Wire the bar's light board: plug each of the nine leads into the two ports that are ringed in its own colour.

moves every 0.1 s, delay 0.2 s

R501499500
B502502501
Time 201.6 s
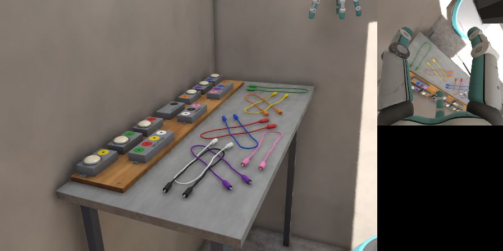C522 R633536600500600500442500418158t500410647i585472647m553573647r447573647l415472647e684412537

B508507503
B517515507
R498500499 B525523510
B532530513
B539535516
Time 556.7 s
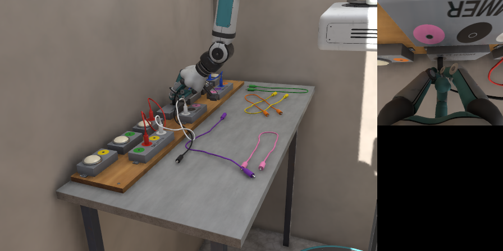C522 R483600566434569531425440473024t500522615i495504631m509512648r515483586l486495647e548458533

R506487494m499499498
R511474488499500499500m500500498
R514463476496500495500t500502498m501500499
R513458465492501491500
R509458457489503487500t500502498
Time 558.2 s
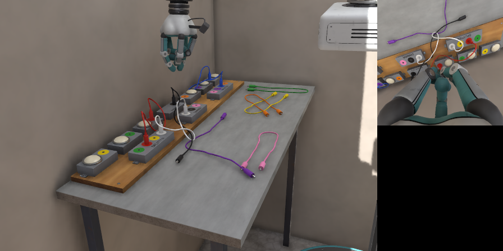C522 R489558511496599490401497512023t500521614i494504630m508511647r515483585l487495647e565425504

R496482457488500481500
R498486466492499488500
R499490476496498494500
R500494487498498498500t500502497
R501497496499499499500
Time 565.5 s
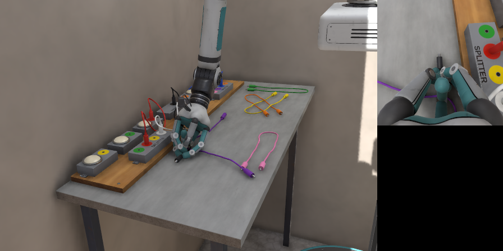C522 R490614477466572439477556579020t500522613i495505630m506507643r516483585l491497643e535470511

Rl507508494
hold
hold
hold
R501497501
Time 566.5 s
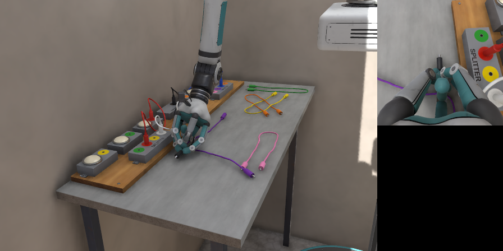C522 R490609478465572440476555580020t500522612i494505629m504508643r515483584l490498644e536466511

R505454524521484506500
R505462525524481507500
R504471524526479507500
R504476524527479506500
R504479524527479506500
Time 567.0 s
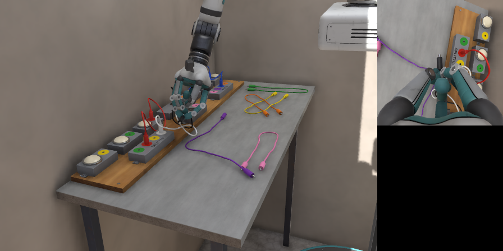C522 R493587489470585458451524584020t500522612i494505629m504508643r515483584l490499644e549441508

R504481524526479507500
R504484523526479507500
R505486524526479507500
R506488525526479507500
R506490526526479507500
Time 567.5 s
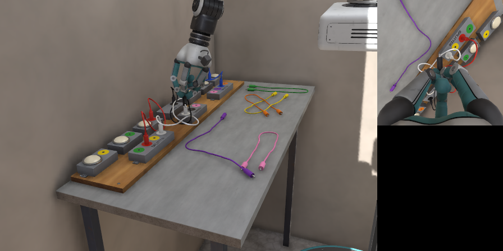C522 R494577503469595490422481560020t500522612i494505629m504508643r515483584l490499644e560429502

R507492527525479508500
R507493528524479509500
R507494532524477509500
R507496536524477510500
R508500540522478511500
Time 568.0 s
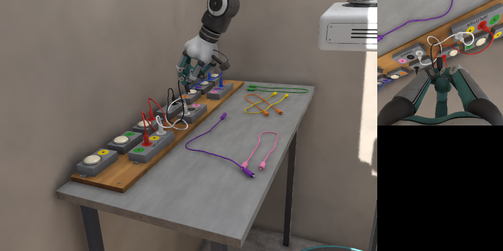C522 R496572517454587517413452511020t500522613i494505629m504508643r516482584l490499644e565424500

R508505543519478512500
R507516547515481513500
R507527547510485513500
R505536536505491508500
R503538523
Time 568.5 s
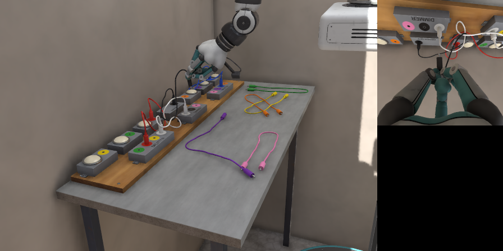C522 R499576540430568522430440461020t500522612i494505629m504508643r515483584l490499644e561431516

R501534512500500500500
R501526505499501499500
R501514501
hold
hold
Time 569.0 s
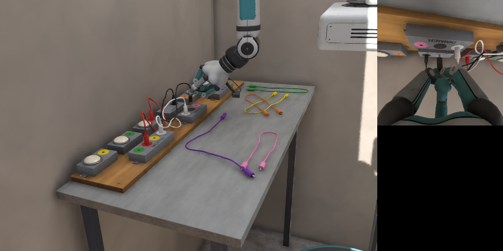C522 R499593549426565520434438457020t500522612i494505629m504508643r515483584l490499644e553450533

hold
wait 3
R500499500
hold
hold
hold
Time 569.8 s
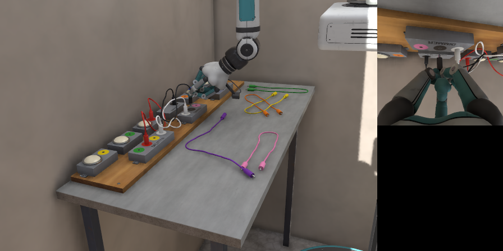C522 R499593549426565520434438457020t500522613i494505629m504508643r516482584l490499644e552451533

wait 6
R502501500
R502502500499501501500
R502503500499501502500
R502504500499501502500
R503504500499501502500
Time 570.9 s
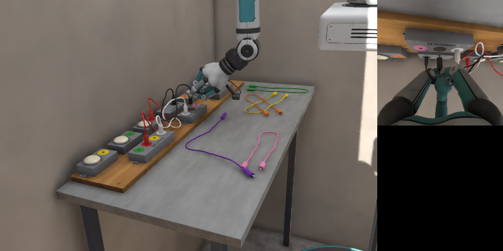C522 R499594549426564520434437458020t500522611i494505629m504508643r515483584l490499644e552452533

R503503500499501502500
R502502500
R502502500
R501503500
R502504500
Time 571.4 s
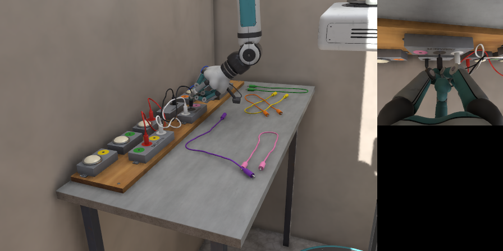C522 R500596549425563520435435460020t500522612i494505629m504508643r515483584l490499644e551455534

R502503500
R502503500
hold
hold
hold
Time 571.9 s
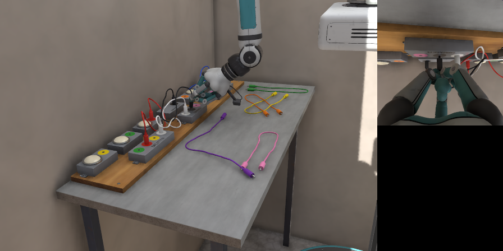C522 R500598549424562520436435460021t500522611i494505629m503509644r515483584l489500644e550457535

R500506500499501496500
R499510500498501493500
R500511500
R503511499499500497500t500503497i490500488
R505513499m497488494l513501493
R505513499m497488494l513501493
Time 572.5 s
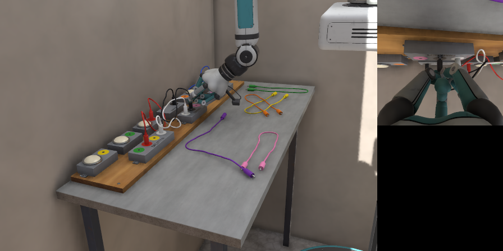C522 R500600549428566520432438461023t500522612i494505629m500513644r516482584l486504644e549457534

Rt500503496
Ri489500488
R501509500
hold
R500507500
R498500501
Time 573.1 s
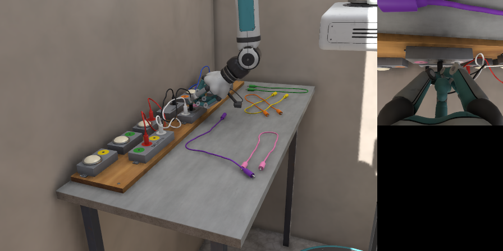C522 R501602548428566520432438461025t500522612i494505629m498517644r515483584l484507644e549459535

R495494502
R496494502
R498497501t500503496m495491494l511503493
Rt500503496m493494495l510507493
Rl509507493
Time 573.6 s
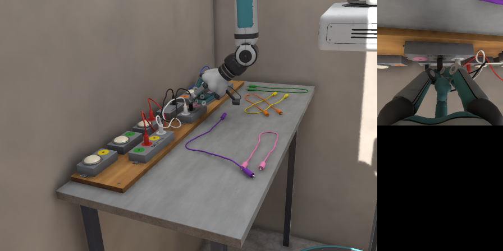C522 R500600549429567520431439461021t500522612i494505629m503510643r515483584l488501644e550456534

Rt500500502i492499493m504505500l495498499
Rm505506500l492497500
Rt500500502m505506500l492497500
Rt500501501m505505500l497498500
Rt500501501m502499502l502499502
Rt500501501m499495502l506499501
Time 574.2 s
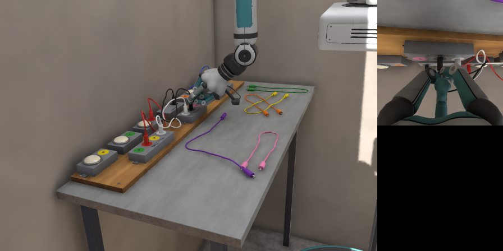C522 R499600549429568520431439461024t500521615i494504631m507515643r515483584l482498643e550456533

Rm498494501l506499501
Rm499497501l504499501
Rt500501498m500499501
Rl501500501
hold
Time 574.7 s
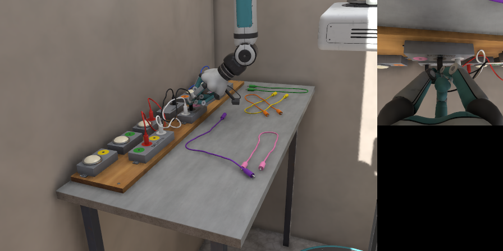C522 R499600549429568520431439461023t500521616i495503632m508512646r515483586l486496646e550456533

Rl501500501
Rl502499501
R503497500t500501500
R510486498500499499500i492501491l502500499
R517474495500498496500t500501500l502500498
R523470493501492488500l500501499
R526473492503485479500
R522481493506480475500t500501498l498500500
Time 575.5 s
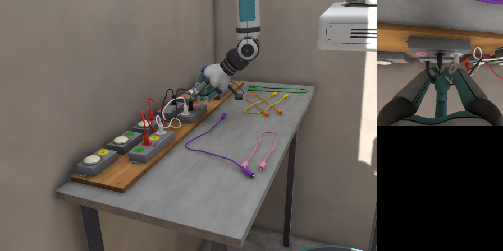C522 R503595548431569519430441460023t500521617i495503631m508512646r515482585l488495647e553449532

R517490495508478474500
R512497496509477474500
R510500496510477474500
R508502496512478474500
R508503496512478475500t500501500
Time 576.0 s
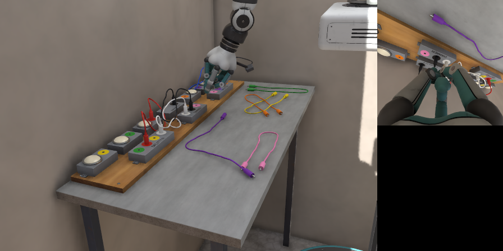C522 R514587544461591509431477431023t500521615i495503632m508512646r515483585l487495646e564432524

R507505496513478475500
R507506496514479476500t500501500
R506507496515479476500
R506508496515479476500
R506510496516480476500t500501498
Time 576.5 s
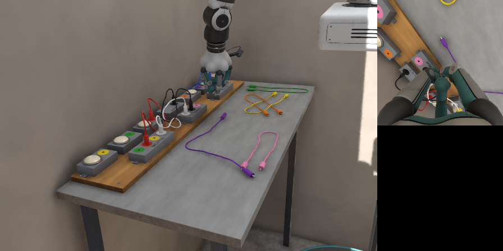C522 R518589542499597522464521409023t500521617i495503631m508512646r515482585l486495646e557435515

R506512496516481477500
R506513496515483479500
R506514497514485482500
R506517498510490488500t500501499
R505519498505494492500
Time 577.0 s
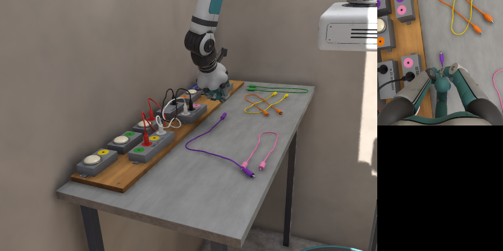C522 R522595541525581552512551415023t500521615i495503632m508512646r515483585l486495646e543449503

R503512499t500501500
R502504500t500501500
Rt500501500
hold
Rt500501498
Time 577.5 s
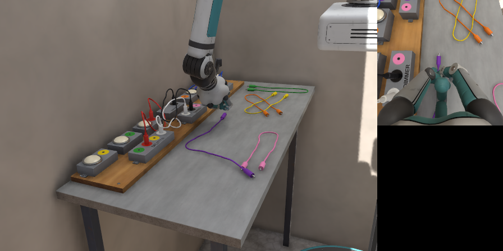C522 R523601540529572563529556422023t500521616i495503631m508512646r515482585l486495646e537459499

hold
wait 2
R501501502t500501499
R501504504t500501500
R502511507500501500500
R503516510500502501500t500501500
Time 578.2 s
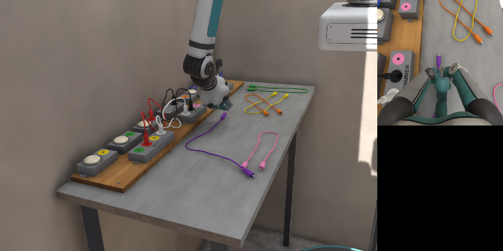C522 R523602540529572563528556422023t500521615i495503631m508512646r515482585l486495646e537460499

R502519510500502501500t500501500
R502519508500502500500
R502516505
R502511502t500501498
R501507500
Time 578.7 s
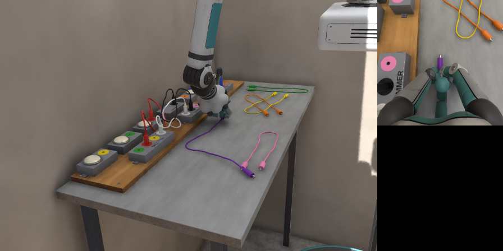C522 R524611545532572562526556421023t500521616i496503632m508512646r515483586l486495646e534467502

R501505500
Rm500501501l500501501
R501502501m498503502l498503502
Rm497505503l496505503
Rt500501500m496508503l494507503
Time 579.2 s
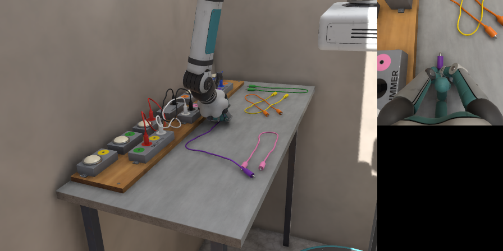C522 R524614545531572562526556421022t500521616i495503632m510509646r515482585l488494646e533471503

Rm495510503l491508503
Rt500506489m489498498l505509498
Ri490502488m486489489l515509489
R502503501m488490490l514508490
Rm491495494l509508493
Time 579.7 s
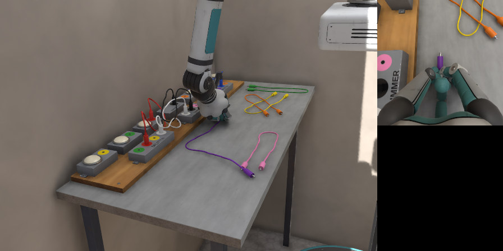C522 R524614545531572562526556421020t500522614i495504631m506507646r515482585l491496646e533471503

Rm492497496l506508495
hold
Ri490500489m492498497l505508496
hold
hold
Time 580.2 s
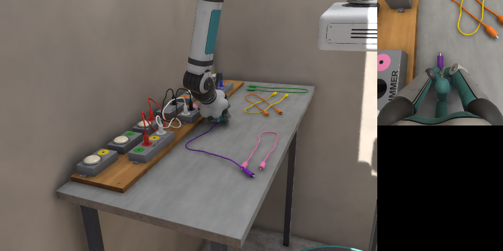C522 R524614545531572562526556421019t500522613i494505629m506506645r515483584l493496645e533471503

hold
R502498501
R502493501
R501480503500501502500
R501466506500503504500m493495495l508506495
R500454515497508511500i490500489m493494494l508506494
R499449523494514518500m491492493l510507493
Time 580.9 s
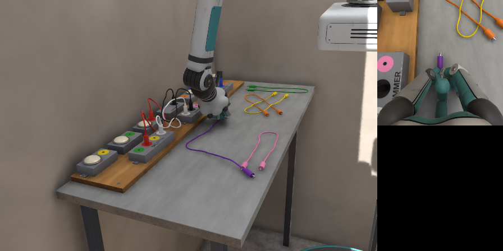C522 R524611545531572562525556421019t500522612i494505629m502507645r515483584l492499645e534468503

R499452529491518522500m490492492l511507492
R499460531490519524500i491500489m489491491l511507491
R499467531491520526500m490491491l512507491
R499472531492520526500
R499475531492520526500
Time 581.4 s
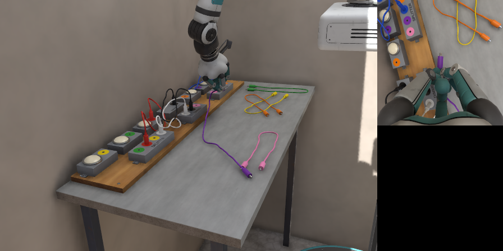C522 R522588556519587546487549414019t500522611i494505629m502507644r515483584l492499645e551441515

R499477532492520526500
R499479532492519526500
R499481533492519527500
R499483534492519527500
R498484535493519527500
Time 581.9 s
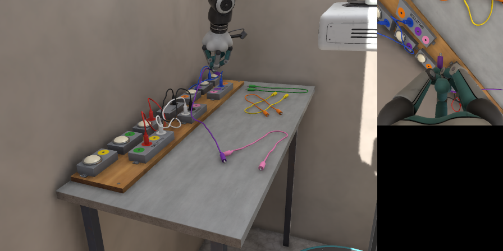C522 R520575573488594531439518423019t500522612i494505629m502507644r515483583l492499645e570427525

R498486537493519527500
R498488539493518528500
R497493541493517528500
R496498542493516528500
R495506541494514524500
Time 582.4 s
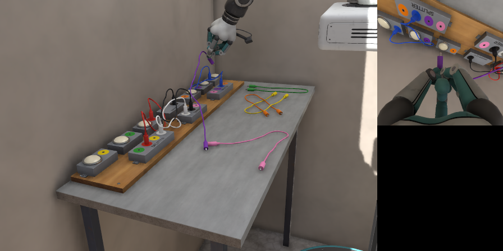C522 R518567592453583529419472449019t500523611i494505629m502507644r515483584l492499645e581427536

R496514536496511518500
R496520524498506510500
R498520512499502503500
R499513504
R500504500500500500500
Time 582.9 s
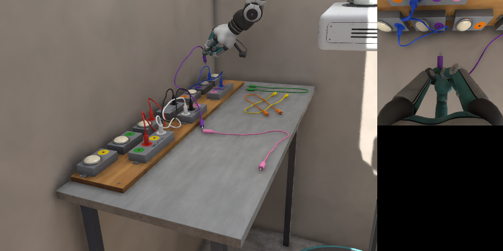C522 R515572611432565535426439471019t500522612i494505628m502507644r515483583l492499645e581439552

hold
hold
hold
hold
hold
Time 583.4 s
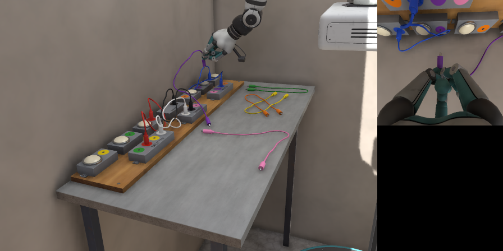C522 R514575613432565535427438472019t500523612i494505629m502507644r515483583l492499645e580442554

R501499498
hold
hold
hold
hold
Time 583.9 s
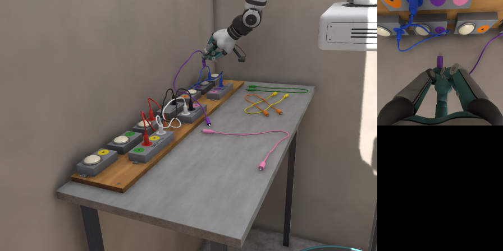C522 R514575612432565535427438472019t500523611i494505629m502507644r515483584l492499645e580442554

hold
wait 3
R504492495502497496500
R508486489504492491500
R511489485506486484500
R512499483508482478500
